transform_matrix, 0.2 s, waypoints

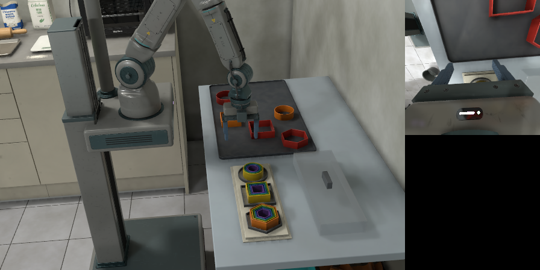R 405 -138 83, 0 -1 -100, 100 0 0, 90. Base. Camera 255 -1524 949, 1 85 -52, 100 -5 -6
matrix: 0.005 1.000 -0.004 0.405 1.000 -0.005 -0.007 -0.138 -0.007 -0.004 -1.000 0.083; gripper: 0.090
base: 0.000 0.000 0.000

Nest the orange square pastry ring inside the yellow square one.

matrix: 0.004 1.000 -0.006 0.402 1.000 -0.004 -0.002 -0.080 -0.002 -0.006 -1.000 0.083
